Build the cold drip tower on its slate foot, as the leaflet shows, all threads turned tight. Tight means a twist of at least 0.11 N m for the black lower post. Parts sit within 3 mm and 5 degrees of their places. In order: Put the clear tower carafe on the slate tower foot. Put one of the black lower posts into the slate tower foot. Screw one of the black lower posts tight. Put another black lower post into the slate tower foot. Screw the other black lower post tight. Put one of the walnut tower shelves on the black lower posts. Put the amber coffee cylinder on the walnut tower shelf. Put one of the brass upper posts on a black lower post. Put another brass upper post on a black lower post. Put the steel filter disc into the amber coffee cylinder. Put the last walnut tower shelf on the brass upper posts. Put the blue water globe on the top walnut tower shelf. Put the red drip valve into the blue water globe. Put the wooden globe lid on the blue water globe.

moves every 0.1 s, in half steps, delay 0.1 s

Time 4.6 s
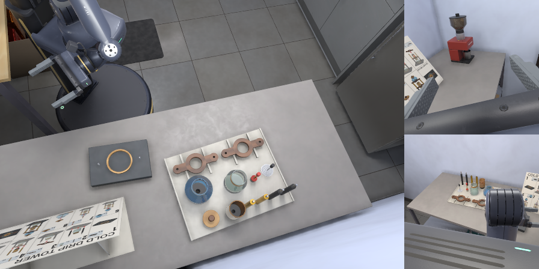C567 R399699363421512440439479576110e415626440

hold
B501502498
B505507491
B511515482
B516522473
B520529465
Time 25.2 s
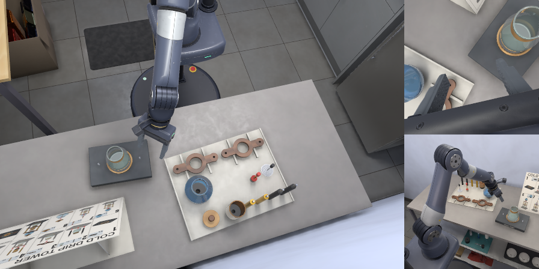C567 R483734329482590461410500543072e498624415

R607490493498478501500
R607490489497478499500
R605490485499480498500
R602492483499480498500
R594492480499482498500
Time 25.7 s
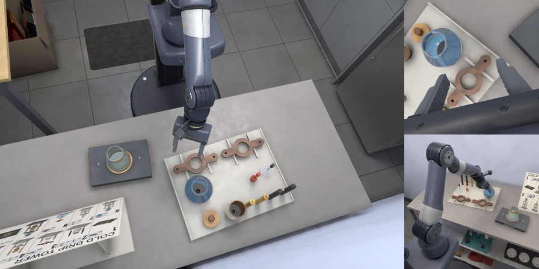C567 R513732327489590457403500525072e509624415

R590492478500484500500
R585494476500484500500
R585496473497484499500
R584496472497484499500
R583494470499484498500
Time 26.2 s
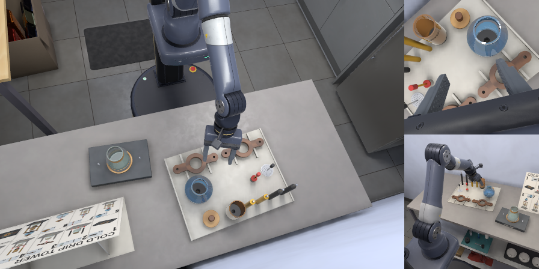C567 R538730320496589455400500509072e519628412

R583494465499484498500
R581496464498484501500
R581496464498484501500
R581496464499484498500
R582496463499486498500
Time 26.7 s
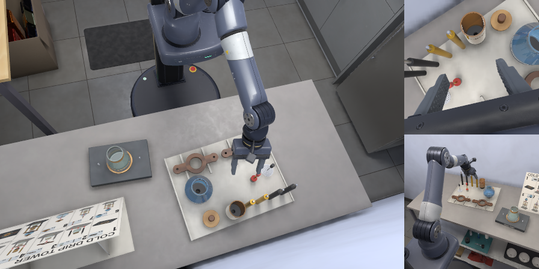C567 R561729311502589454400500494072e529636405

R581496464497486499500
R580496467497484499500
R574494468497486499500
R560494473500488500500
R550496478500490500500
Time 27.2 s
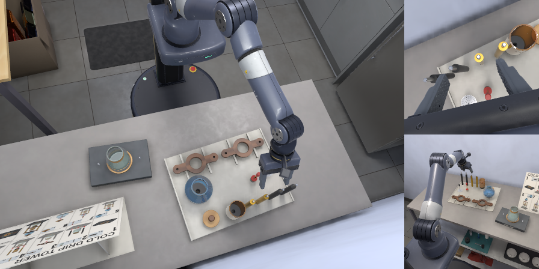C567 R583729301509588454402500480072e539650398

R536498483497492499500
R527498488
R515496494499498498500
hold
hold
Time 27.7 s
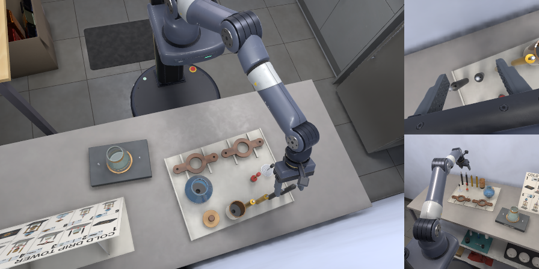C567 R593729296512588455403500475072e543659394

hold
hold
R496498502
R494498501
hold
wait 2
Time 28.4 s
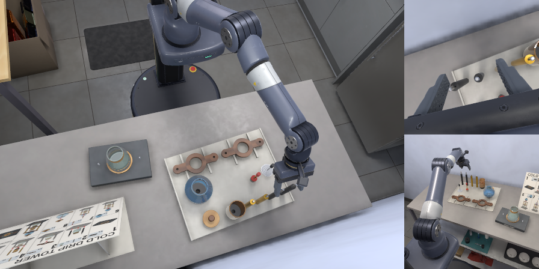C567 R592728296512588454403500474072e543659395

R496514500500500500464
R495530498
R495548498
R497556499
R498562501
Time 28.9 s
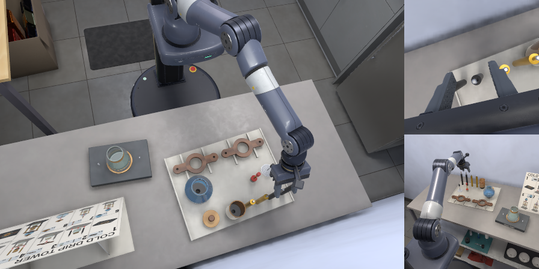C567 R592737296512588455403500474046e543661393

R498560501
R497552504
R497540504
R498530501
R498522501
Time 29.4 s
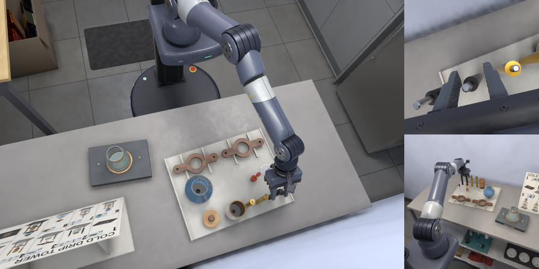C567 R592751296512588455403500474036e545667391

R498510501
R498502501
hold
hold
R498498501500500500464
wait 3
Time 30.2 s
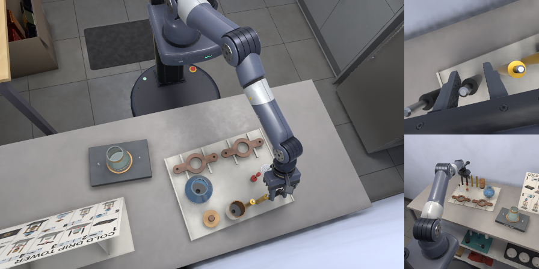C567 R592754296512588455403500474036e545669390

hold
hold
hold
hold
hold
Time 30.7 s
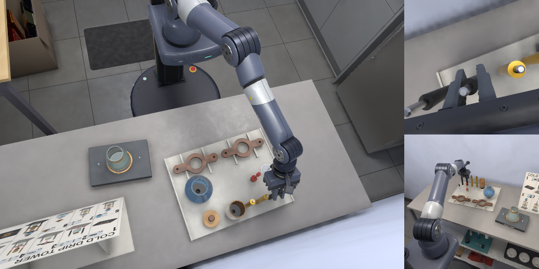C567 R592754296512588455403500474017e545669390

hold
R496480502
R496458502
R497438504
R498424501
R498408501
R495398503
